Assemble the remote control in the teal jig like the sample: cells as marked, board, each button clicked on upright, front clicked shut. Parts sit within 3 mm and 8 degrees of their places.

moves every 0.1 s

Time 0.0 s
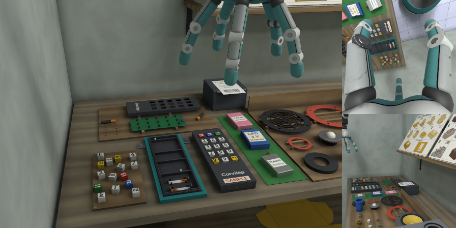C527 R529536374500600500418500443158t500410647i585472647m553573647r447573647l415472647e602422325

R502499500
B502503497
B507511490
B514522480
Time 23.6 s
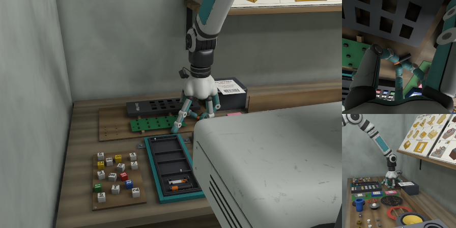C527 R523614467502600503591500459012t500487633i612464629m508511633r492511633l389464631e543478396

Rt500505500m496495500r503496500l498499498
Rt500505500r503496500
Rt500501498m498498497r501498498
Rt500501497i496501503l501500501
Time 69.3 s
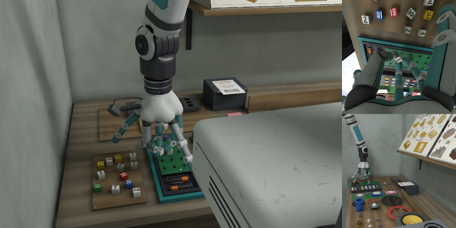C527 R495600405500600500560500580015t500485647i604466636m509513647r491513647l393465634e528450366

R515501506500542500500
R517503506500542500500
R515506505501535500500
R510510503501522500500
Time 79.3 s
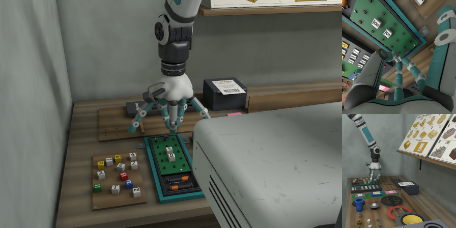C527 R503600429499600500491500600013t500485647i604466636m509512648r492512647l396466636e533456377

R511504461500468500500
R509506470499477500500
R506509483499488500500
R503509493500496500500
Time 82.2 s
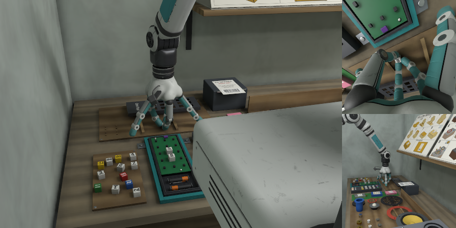C527 R495610453500600500463500593012t500486647i603466637m508511647r490512647l397466637e529475389

hold
hold
Rt500501500m499500500r502498499l499500500
Rt500499500m499500500r499500500l503501502
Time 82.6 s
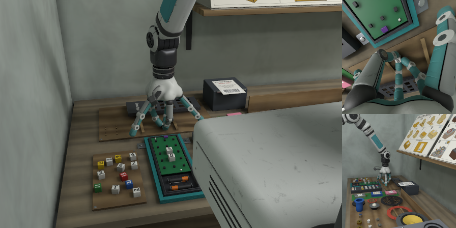C527 R495610453499600500463500593012t500486647i603466637m508511647r491512647l393465635e529475389

Rm500501500
Rm501501500r499501500l503501502
Rt500499500l503501502
Rt500498500m501502500r499501500
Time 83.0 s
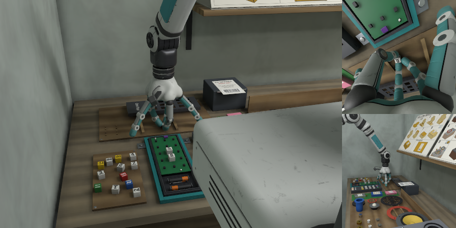C527 R495611453499600500463500593015t500485647i603466637m508511647r489513648l397466637e529475389

Rt500495500m503504500r497504500
Rt500496500
Ri502499498r499502500l498499499
Ri506498496l494498496
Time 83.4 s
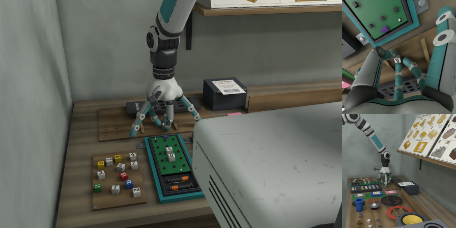C527 R495611453499600500463500593023t500480647i603466637m511515647r487516648l398467638e529475389

R501498500i506498495r501500499l492497494
R501496500i505498496l493498494
R501491499i503499497
R501486499i502499498l496499496
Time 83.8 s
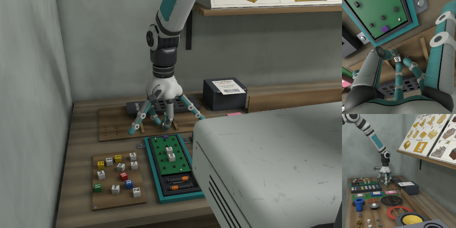C527 R495610453499600500463500593023t500480647i608465633m511515647r488516647l391465633e530474389

R503482499500504500500i503499498
R506482497500511500500i504499496l496499496
R506489497500512500500l497499498
R504502498500508500500
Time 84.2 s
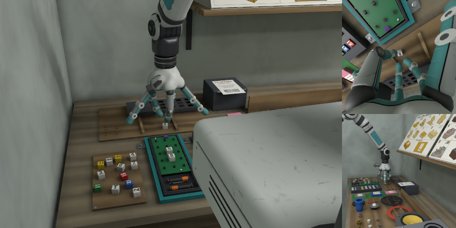C527 R497603452500600500475500597023t500480647i611464630m511515647r488516647l390464632e531469387

R501507500l497499497
R501504500
R501500499500500500500
hold
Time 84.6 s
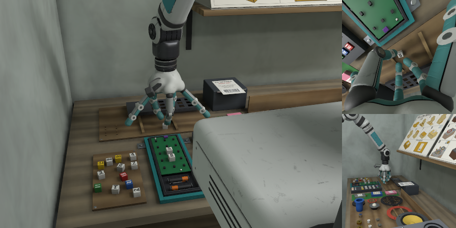C527 R497605452500600500478500597023t500480647i613463629m511515647r488516647l387463629e531471387

hold
hold
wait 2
R499501502500513500500
R498503504500524500500
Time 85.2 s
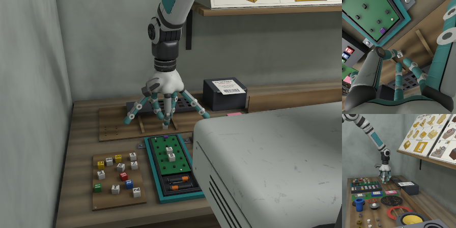C527 R496606453500600500491500600023t500480647i613463629m511515647r488516647l387463629e531471388

R499505502500517500500
R500506500
R501508499
R501509499
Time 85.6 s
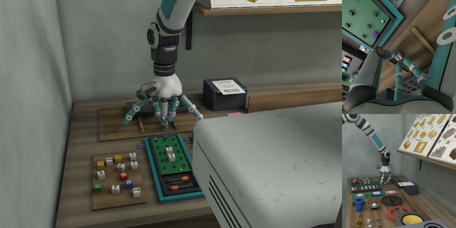C527 R496609453500600500501500600023t500480647i613463629m511515647r488516647l387463629e530474389

R501506499
hold
hold
Rt500502500m498498500r501499500
Rt500506500m497495500r503496500
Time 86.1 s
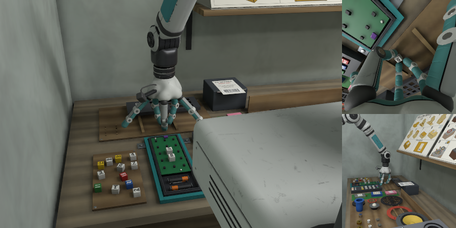C527 R496610453500600500500500600022t500481647i613463629m511515647r488516647l387463629e530475389

Rm496495500
Rt500506500m496495500r503496500
Rt500501499m499499499r503496500
Rt500504498i499500501m498496498r502498499l501500501
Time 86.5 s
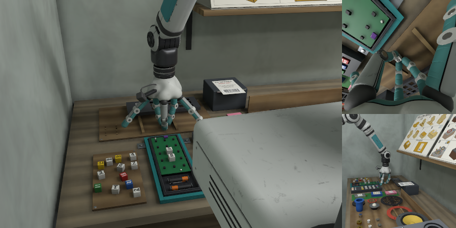C527 R496610453500600500500500600015t500484648i613463629m508512648r491513648l387463629e530475389

R502499499t500505497i497501503m498496497r502498498l504501504
R502492500i496502504r501499498
R501484498t500504498i494502505
R503479489500499500500i495502504l502501502
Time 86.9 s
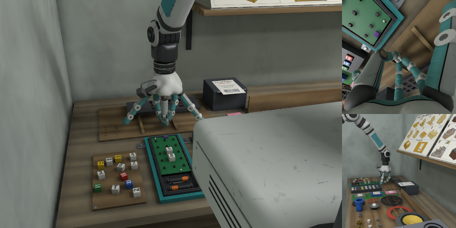C527 R496606452500600500500500600014t500485647i608465634m508512647r491513647l391464633e530473388

R506478478500496500500i495501503
R510483464500493500500
R512491453500492500500
R513496449500491500500
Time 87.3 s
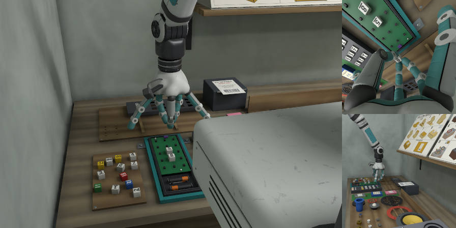C527 R500600438500600500491500600014t500485647i604466636m508512647r491513647l392465633e532460380

R513499451500490500500
R511503458499492500500
R509506467499495500500
R505509480
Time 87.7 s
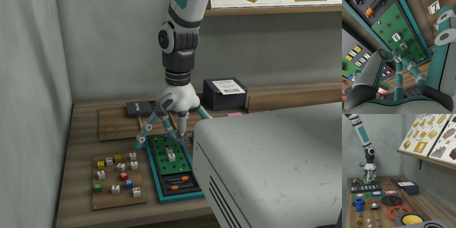C527 R505602420500600500479500598014t500485647i604466636m508512647r491513647l392465633e533453373

R503510491500499500500i500500501m499496498r500498499l501500501
R502506497
hold
hold
R501499500
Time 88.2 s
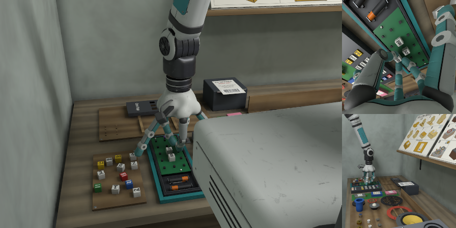C527 R505605418500600500479500598014t500485647i604466637m508512647r491513646l393465634e532454374

hold
hold
hold
R500501500499499499500
R500503500
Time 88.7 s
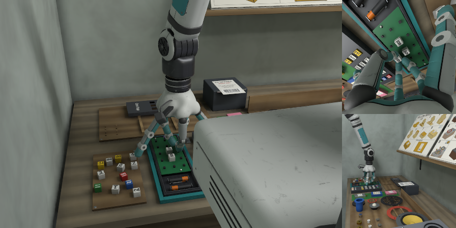C527 R505605418501600500478500598014t500485647i604466637m508512647r491513646l393465634e532454374

R500503500499499499500
R501503499
R501502499
R501502499
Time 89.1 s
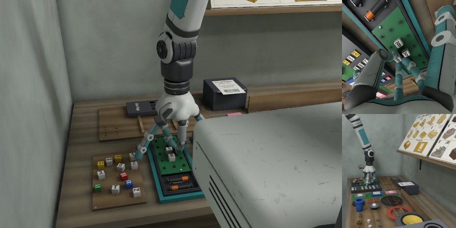C527 R505607418502600499477502597014t500485647i604466637m508512647r491513646l393465634e531456375

hold
hold
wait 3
Rt500502499m500498499r500499500
Rt500499500m500499500r500499500
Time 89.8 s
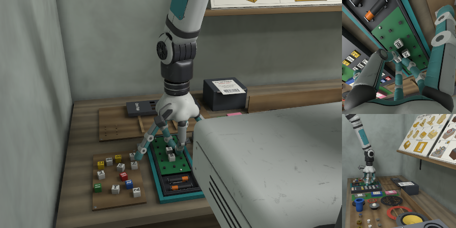C527 R505607418502600499477502597014t500485647i604466637m508512647r490513646l393465634e531456376

Rm500501500r500501500
Rm501501500r499501500
Rt500499500
Rm501501500r499502500
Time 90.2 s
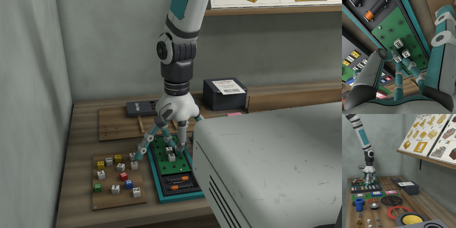C527 R505607418502600499477502597017t500484647i604466637m509513647r490513647l393465634e531456376

Rt500498500m501502500
Ri504499497m502502500r500501500l498499498
Rt500499499i506498495m501501499l496499497
Rt500500499i507498494l496499496
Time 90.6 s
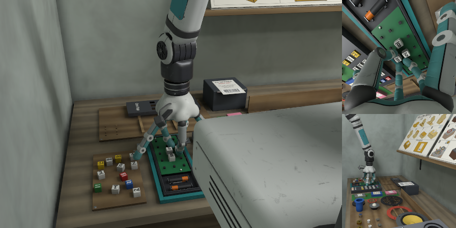C527 R505607418502600499477502597020t500482647i607465635m511515647r489515647l392465633e531456376

R501498500l496499496
R501497500i504499497l497499497
R502494499
R502491499
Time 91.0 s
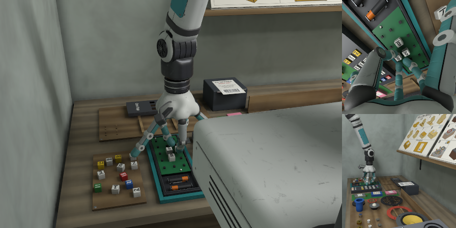C527 R505606418502600499477502597020t500482646i612464630m511515646r489515647l388464630e531455375

R501491499
Ri502500498
hold
Ri502499498
Ri503499497
Ri502499498
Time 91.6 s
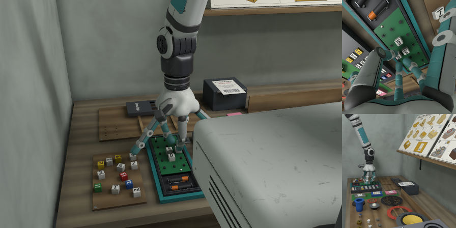C527 R505604418502600499477502597020t500482646i612464630m511515646r489515647l388464629e532454374

hold
hold
R501498506506500502500
R500497512510500504500
R500499508507500503500
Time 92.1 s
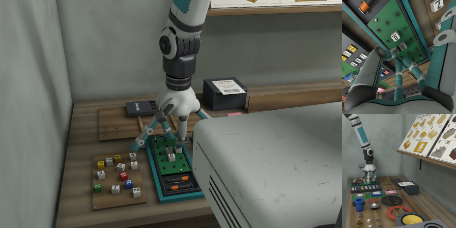C527 R505604421499600506477494597020t500482646i613463629m511515646r489515647l388464629e533453373

R501503502
R501503499501497500500
R500502499500494500500
R500504500
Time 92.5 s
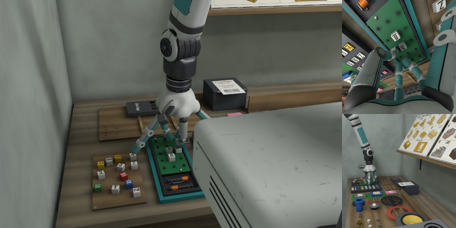C527 R504605421498600508472492596019t500483646i613463629m511515646r489515647l388464629e532453374

R501506500
R501506500
Rt500497502
Rt500496503
hold
R501504501t500494504m501501500r499501500
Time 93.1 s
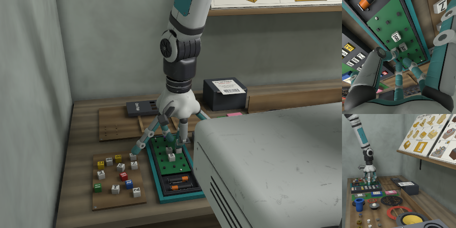C527 R504605421498600507472492596019t500484645i613463629m511515646r489515647l388464629e532454374

R501499501t500493504
R500494500t500492504
R498491497
R493489493t500498500
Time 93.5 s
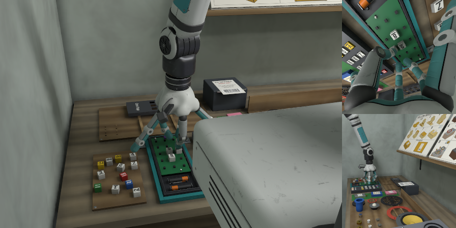C527 R504603421498600508472492596025t500478649i613463629m511515646r489516647l388464629e533452373

R483491487499501500500t500503498
R473495481498503499500
R466498476496504499500
R463500473495504499500
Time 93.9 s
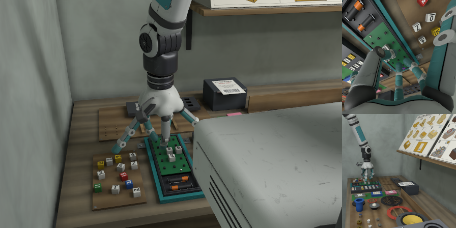C527 R493601413499600505476495597023t500480647i613463629m511516646r489516647l388464629e527452368

R466502476496503500500
R473504480497502500500t500501500
R485507488
R495509495
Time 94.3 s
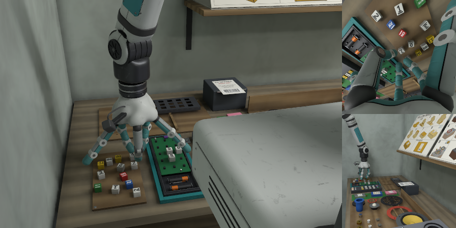C527 R481602405501600500479500598023t500480647i613463629m511516646r489516647l388464629e520455365

R499506499
hold
hold
hold
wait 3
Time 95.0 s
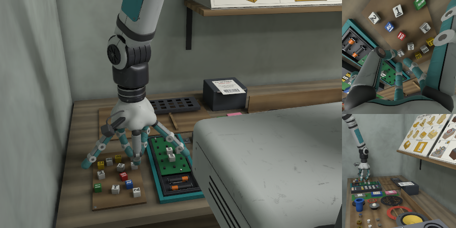C527 R480605404500600500479500598023t500481647i613463629m511516646r489516647l388464629e519456366

R498504500
R496510501
R498512500500499500500
R500511499
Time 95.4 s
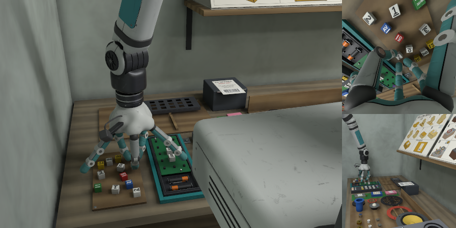C527 R479609404500600500479500598023t500481647i613463629m511516646r489516647l388464629e517459367

hold
R501501500
hold
hold
Rt500502500m499499500r501499500
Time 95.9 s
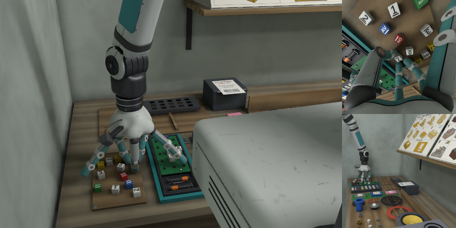C527 R479610405500600500478500598023t500481647i613463629m511516646r489516647l388464629e516460368

Rt500506500m497496500r503496500
hold
Rt500506500m497496500r503496500
Rt500502499m499499499r501499499
